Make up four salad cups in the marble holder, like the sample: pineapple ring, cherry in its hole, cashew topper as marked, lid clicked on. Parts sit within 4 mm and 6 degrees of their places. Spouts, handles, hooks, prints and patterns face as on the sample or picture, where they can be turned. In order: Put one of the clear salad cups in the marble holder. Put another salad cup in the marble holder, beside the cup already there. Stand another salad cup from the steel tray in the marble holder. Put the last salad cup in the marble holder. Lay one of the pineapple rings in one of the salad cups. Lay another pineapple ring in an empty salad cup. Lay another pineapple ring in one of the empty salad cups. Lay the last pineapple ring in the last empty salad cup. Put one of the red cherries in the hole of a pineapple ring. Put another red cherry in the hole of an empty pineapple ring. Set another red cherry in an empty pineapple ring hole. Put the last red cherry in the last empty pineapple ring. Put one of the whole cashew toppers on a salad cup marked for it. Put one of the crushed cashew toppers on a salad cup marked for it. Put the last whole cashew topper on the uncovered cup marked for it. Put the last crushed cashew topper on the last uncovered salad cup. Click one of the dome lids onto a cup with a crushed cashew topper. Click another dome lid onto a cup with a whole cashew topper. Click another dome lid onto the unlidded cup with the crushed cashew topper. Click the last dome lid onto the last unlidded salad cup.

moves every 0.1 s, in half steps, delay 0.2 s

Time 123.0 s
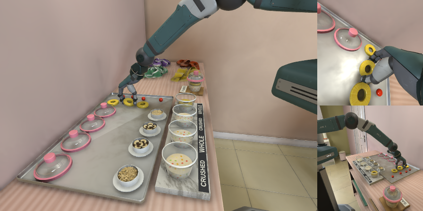C528 R460587428509599495413511548044t515517625i524576625m506576625e547484385

R498496500494500491500t500506499i500496499m500496499
R496496503497500494500i500497500
Rt500503500m500497500
R500498500500500498500t500502501i500498501m500497501
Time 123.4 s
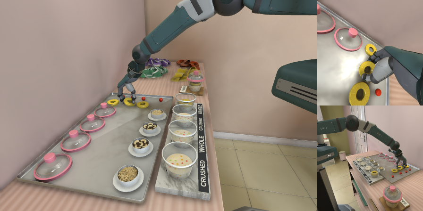C528 R460587428515598491414518547032t515524624i524571624m506571624e547487385

Ri500497501m500497501
R500500500500500500500t500503501i500496501m500497501
Rt500502500i500499500m500499500
R502500500500500498500t500506498i499498499m500498499
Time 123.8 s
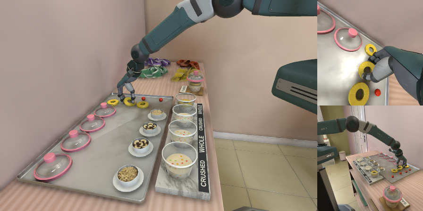C528 R460586428516598491414518547027t516526625i524568626m506568625e547488385

R502500502497500496500m500499499
R498498502t500507498i500496499m500497499
R496496503
Rt500503500
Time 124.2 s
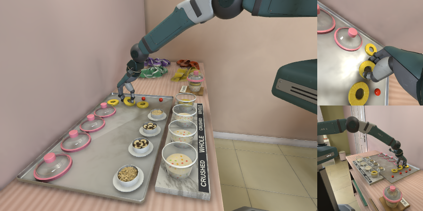C528 R460586428518598490414520547020t516531623i523566625m506566624e546489386

hold
hold
hold
hold
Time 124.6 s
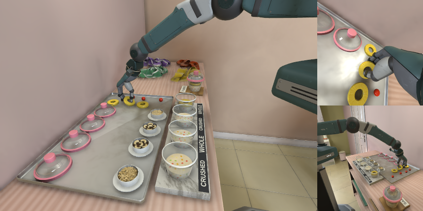C528 R459586429518598490414520547016t516533623i524564624m506564624e546489386

hold
R498496500
R496494503
Rt500501500i500499500m500498500
R500498500t500501500
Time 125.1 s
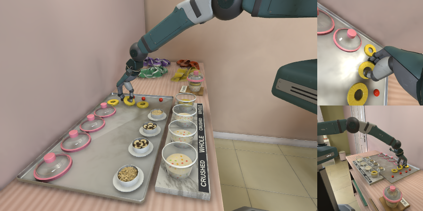C528 R459585429518598490414520547015t516534623i524564624m506564624e546490386

Rt499500501i500498501m500497501
Ri500498501m500497501
Rt499501501i500497501m500497501
Rt500503500i500495500m500495500
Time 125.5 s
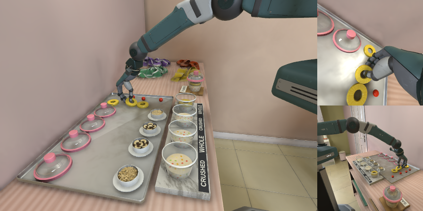C528 R459585429518598490414520547013t515534624i524562625m506561625e546489386

Rt500501499i500499499m500499499
Rt501505498i499498498m500498498
Rt501506498i499499499
R500496500503500506500
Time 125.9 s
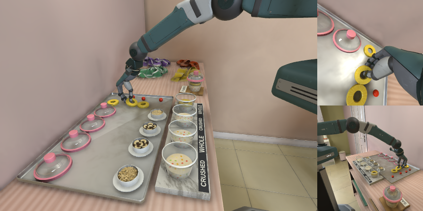C528 R459585429518598490414520547011t515534624i524560625m506560625e546489386

R502492500506500511500i500498500
R504488499506500511500
R502486500506500511500
R502484500506500511500m500499500
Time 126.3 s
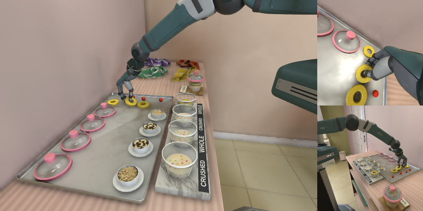C528 R459584429512599493413513548006t516538623i523559625m506559624e547484385

R502480498506500511500i500499500
R502480498506500513500m500499500
R502480500506500513500
R502480500506500513500t500502500m500499500
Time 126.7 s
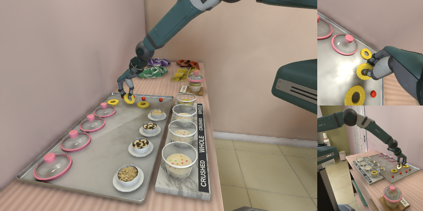C528 R459580429502600498412503548005t516538623i524558625m506558624e549476384

R504480499506500511500i500499500
R504484499506500509500
R502488500503500508500i500498499m500498499
R502494500503500504500t500502499
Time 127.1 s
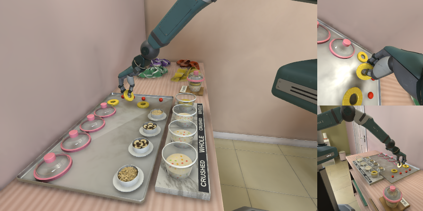C528 R459575429494600503412493548004t516539623i524558625m506558624e550471383

hold
R500498500500500502500m500499500
hold
hold
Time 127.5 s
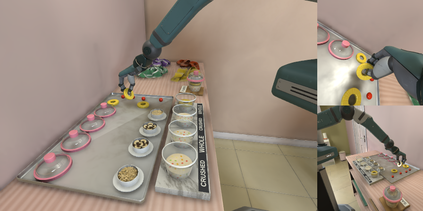C528 R459575429491600505413490548002t516540622i524557624m506557624e551470383

hold
R503482493t500501500
R509466482500498500500
R522460455500494500500
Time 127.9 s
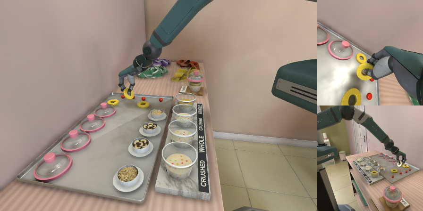C528 R459573428491600504413490548002t516540622i524557624m507557624e551468383

R534464429500492500500
R541474415503490504500
R545486411503490506500
R545492411501490506500
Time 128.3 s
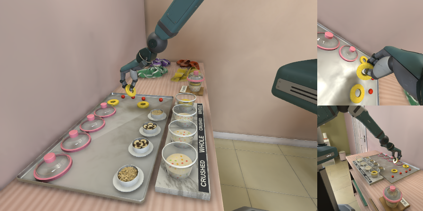C528 R466566415489599505410488543002t516540623i524557624m507557624e555455376

R544492407501488506500
R545492402501486504500
R545492402501486504500
R546492404501486504500
